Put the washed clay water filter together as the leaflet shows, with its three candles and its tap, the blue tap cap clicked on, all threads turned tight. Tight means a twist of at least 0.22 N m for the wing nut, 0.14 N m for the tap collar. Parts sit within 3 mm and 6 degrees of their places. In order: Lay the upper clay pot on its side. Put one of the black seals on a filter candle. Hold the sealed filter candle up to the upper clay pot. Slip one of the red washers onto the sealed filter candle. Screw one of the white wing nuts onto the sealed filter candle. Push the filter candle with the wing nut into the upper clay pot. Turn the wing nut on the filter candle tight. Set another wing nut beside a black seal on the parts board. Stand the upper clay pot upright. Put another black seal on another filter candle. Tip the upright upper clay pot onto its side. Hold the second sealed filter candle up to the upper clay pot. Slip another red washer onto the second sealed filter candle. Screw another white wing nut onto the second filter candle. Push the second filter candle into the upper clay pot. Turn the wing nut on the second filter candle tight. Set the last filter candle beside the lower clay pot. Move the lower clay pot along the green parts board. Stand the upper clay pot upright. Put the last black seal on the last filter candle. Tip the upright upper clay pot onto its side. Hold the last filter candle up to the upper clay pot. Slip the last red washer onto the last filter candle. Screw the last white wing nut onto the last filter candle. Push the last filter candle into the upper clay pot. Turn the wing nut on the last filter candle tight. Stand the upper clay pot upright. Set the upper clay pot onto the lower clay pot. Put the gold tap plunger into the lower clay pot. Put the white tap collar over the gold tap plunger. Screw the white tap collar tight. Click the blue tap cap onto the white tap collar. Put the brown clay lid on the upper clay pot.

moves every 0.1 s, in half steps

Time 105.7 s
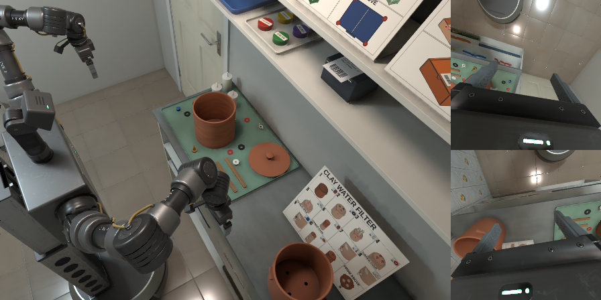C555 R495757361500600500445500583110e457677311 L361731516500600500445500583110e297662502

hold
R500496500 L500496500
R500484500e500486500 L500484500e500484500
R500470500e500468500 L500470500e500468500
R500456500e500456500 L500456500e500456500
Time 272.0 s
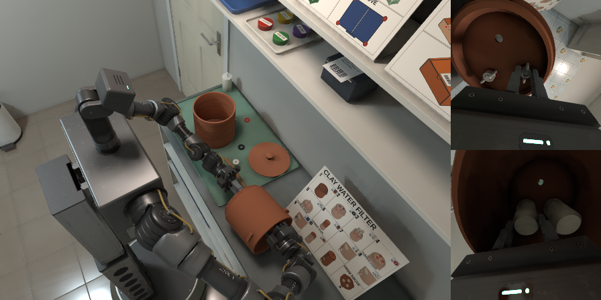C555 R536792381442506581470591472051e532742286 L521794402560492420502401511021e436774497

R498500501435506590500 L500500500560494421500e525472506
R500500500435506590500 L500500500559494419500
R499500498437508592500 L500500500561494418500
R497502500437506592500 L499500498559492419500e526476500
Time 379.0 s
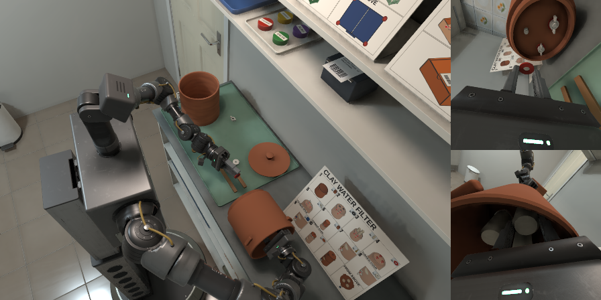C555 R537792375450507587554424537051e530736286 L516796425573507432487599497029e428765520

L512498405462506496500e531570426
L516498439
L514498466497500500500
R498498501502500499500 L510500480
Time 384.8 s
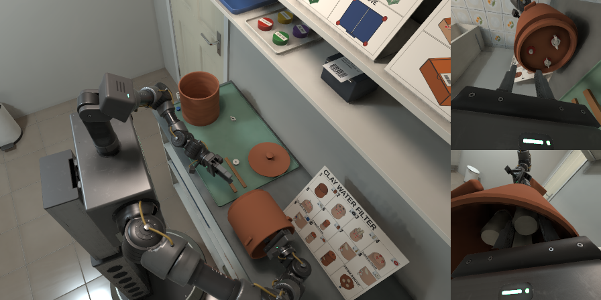C555 R537792375450506587554424536051e530737286 L508791419572499430509599508038e426770517

L456436597566498442500
L471430590572500440500
L483432583575502440500
L494434578576504441500
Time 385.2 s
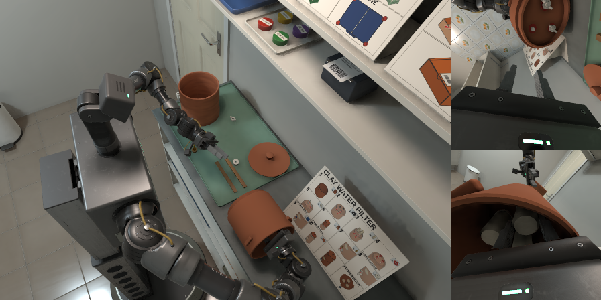C555 R537792375450506587554424536051e530737286 L501776439573506432548567557038e414753531

L502438574575506447500
L505442575577510449500e469404539
L506450574579514452500
L509458571579518455500
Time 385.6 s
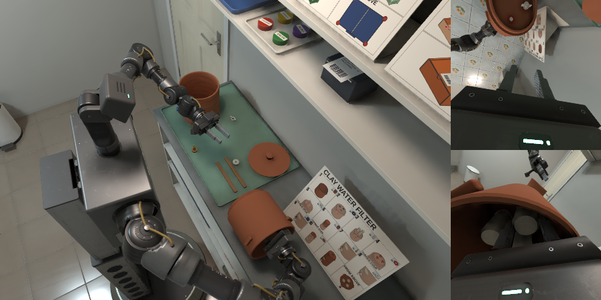C555 R537792375450506587554424536051e530737286 L502765454572518433567510574038e407735539

L510462573581520455500
L512468574581526458500
L513476576581530461500
L513484573578534463500
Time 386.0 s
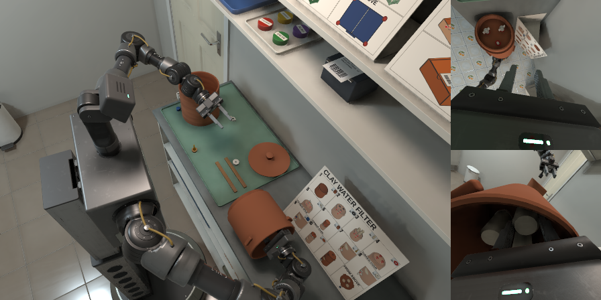C555 R537792375450506587554424536051e530737286 L504759469567536435573453549038e402722542

L513490573577538466500
L515496575577542469500
L515502575576546471500e528454501
L513512576575552473500
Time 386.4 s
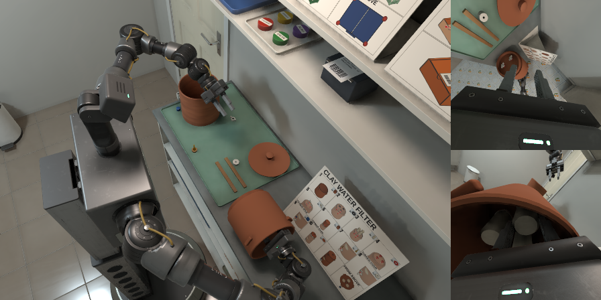C555 R537792375450506587554424536051e530737286 L506759482559554440568427501038e405713542

L513518576573556477500
L512526574571560481500
L512530574568562483500
L510538575567566486500
